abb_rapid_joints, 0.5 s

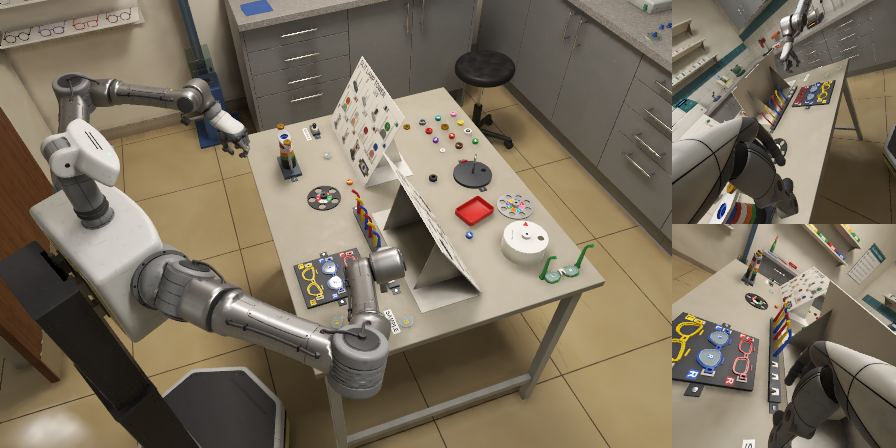R joints 44 88 -68 122 66 -30 19, 559 -366 117, 0 1 -100, 80 60 0, 24, tips 15 23 122, 17 79 124, 7 47 80, -11 43 71. L joints 63 81 -65 119 106 -48 -25, 568 270 214, 0 0 -100, -34 94 0, 9, tips 17 -33 122, 18 -69 123, 7 -47 80, -11 -44 71. Torso joints 809. Base. Camera -99 -919 1298, 45 50 -74, 69 -72 -7
T_ROB_R: MoveAbsJ [43.9,87.8,-67.9,121.8,65.7,-29.8,18.8], vmax, fine, tool0;
T_ROB_R: g_MoveTo 23.8;
T_ROB_R: Set_thumb [15.1,22.6,122.1];
T_ROB_R: Set_index [16.8,78.5,123.9];
T_ROB_R: Set_middle [7.0,46.7,80.4];
T_ROB_R: Set_ring [-10.6,43.1,71.3];
T_ROB_L: MoveAbsJ [63.2,81.5,-64.6,119.2,105.8,-47.8,-24.7], vmax, fine, tool0;
T_ROB_L: g_MoveTo 9.4;
T_ROB_L: Set_thumb [16.7,-32.5,121.8];
T_ROB_L: Set_index [18.0,-69.3,123.4];
T_ROB_L: Set_middle [7.2,-46.9,80.0];
T_ROB_L: Set_ring [-10.6,-43.7,71.2];
Set_torso [809.4];
Set_base [0.0,0.0,0.0];

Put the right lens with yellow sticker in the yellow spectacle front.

T_ROB_R: MoveAbsJ [43.5,87.8,-65.8,103.0,116.1,-35.4,-47.6], vmax, fine, tool0;
T_ROB_R: g_MoveTo 24.0;
T_ROB_R: Set_thumb [15.2,22.1,122.8];
T_ROB_R: Set_index [16.6,78.6,123.8];
T_ROB_R: Set_middle [6.2,46.7,80.5];
T_ROB_R: Set_ring [-10.6,43.1,71.4];
T_ROB_L: g_MoveTo 9.5;
T_ROB_L: Set_thumb [16.9,-33.0,121.8];
T_ROB_L: Set_index [17.5,-69.3,123.4];
T_ROB_L: Set_middle [7.1,-47.0,80.1];
T_ROB_L: Set_ring [-10.6,-43.7,71.3];
